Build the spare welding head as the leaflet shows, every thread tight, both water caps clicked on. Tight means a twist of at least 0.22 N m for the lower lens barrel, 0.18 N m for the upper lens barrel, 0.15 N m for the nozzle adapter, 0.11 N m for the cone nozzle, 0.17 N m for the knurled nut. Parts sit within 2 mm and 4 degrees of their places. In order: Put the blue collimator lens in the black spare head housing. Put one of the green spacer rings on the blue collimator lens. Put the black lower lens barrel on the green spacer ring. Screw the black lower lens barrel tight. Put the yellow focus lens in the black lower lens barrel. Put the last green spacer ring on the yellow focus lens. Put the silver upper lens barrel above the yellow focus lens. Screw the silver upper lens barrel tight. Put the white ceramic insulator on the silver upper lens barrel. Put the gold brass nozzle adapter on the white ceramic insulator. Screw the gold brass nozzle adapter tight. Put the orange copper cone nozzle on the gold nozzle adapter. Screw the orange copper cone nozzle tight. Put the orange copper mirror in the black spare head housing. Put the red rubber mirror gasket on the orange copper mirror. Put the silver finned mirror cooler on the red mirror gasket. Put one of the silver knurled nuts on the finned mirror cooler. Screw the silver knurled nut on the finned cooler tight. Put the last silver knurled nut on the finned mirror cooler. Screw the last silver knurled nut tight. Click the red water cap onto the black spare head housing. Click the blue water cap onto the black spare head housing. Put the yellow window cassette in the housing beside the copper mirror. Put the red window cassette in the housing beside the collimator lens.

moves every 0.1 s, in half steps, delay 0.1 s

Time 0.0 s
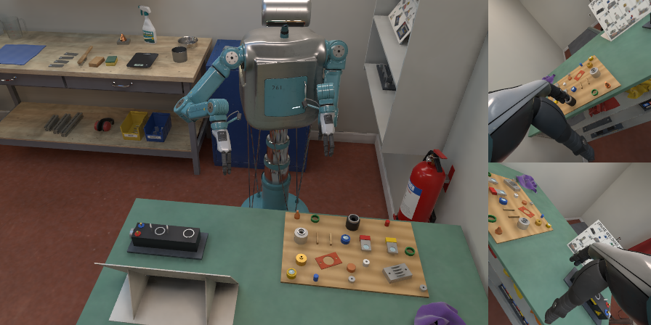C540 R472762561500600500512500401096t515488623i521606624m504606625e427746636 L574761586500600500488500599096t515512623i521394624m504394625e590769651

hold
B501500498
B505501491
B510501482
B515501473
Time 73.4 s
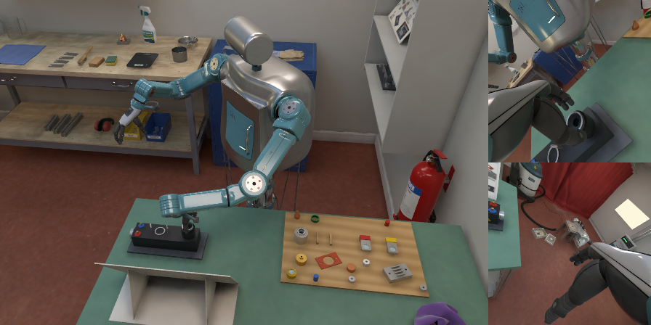C540 R368762608500600500417500444096t515488623i521606624m504606625e414746682 L440788504500600500482500402055t515489625i524419625m506419625e497738499

L598496462501496498500e601494449
L602510460501496498500e602496460
L604514461501496498500e602498473
L604514461501494498500e599494481
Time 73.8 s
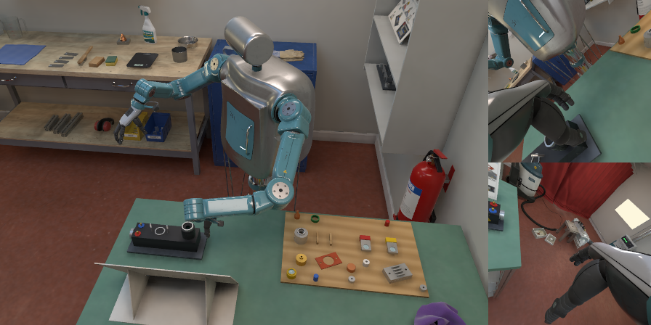C540 R368762608500600500417500444096t515488623i521606624m504606625e414746682 L460787496500600499485499401055t515489625i524419625m506419625e518738489

L602514460e595488485
L602516460501496498500e593482488
L601514462500496500500
L601514462500496500500
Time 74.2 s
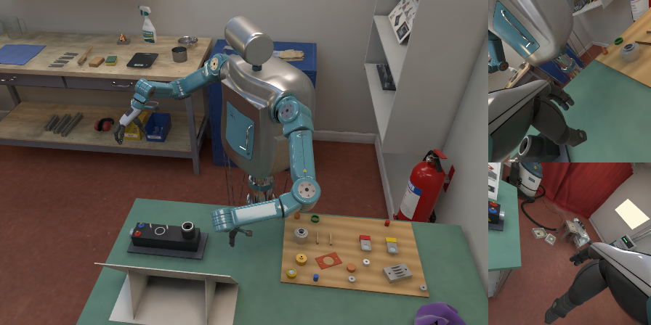C540 R368762608500600500417500444096t515488623i521606624m504606625e414746682 L482790488500600500488500401055t515489625i524419625m506419625e539735485

L602514460501494498500
L602514460501494498500
L602512460500496500500
L604514461500496500500
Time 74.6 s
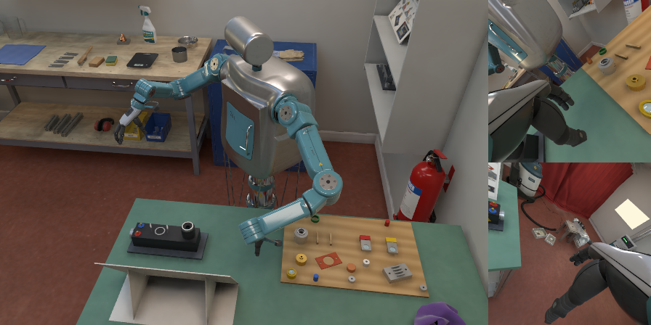C540 R368762608500600500417500444096t515488623i521606624m504606625e414746682 L504793480500600500492500400055t515489625i524419625m506419625e556728485

L601516462500496500500
L598522462500496500500
L593528466501496498500
L568536474500496497500
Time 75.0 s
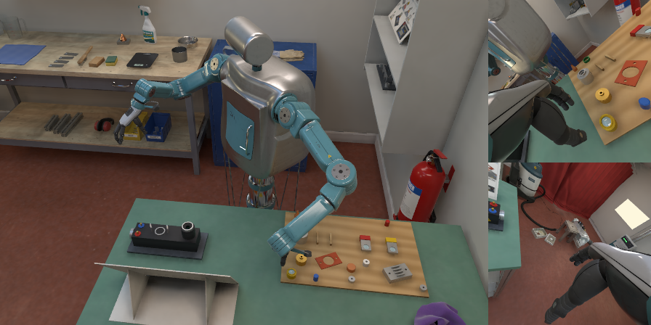C540 R368762608500600500417500444096t515488623i521606624m504606625e414746682 L525797471500600500495500400055t515489625i524419625m506419625e567719486

L539536485498496499500
L515524494
hold
hold
